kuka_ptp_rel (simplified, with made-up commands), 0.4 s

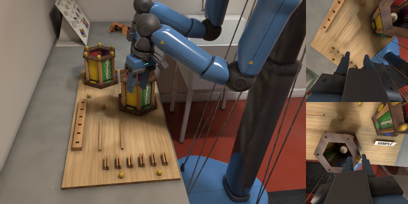R joints -6 -3 120 1 -109 -9, 439 -177 206, 14 4 -99, 26 -97 0, 29. L joints -20 3 117 0 -111 -40, 452 84 222, 14 -5 -99, -86 -51 -9, 42. Torso joints 816. Base. Camera 521 884 726, -13 -81 -58, -99 13 4

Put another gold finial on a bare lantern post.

R: PTP_REL {A1 0.95, A2 9.67, A3 -14.65, A4 0.60, A5 8.10, A6 -0.93}
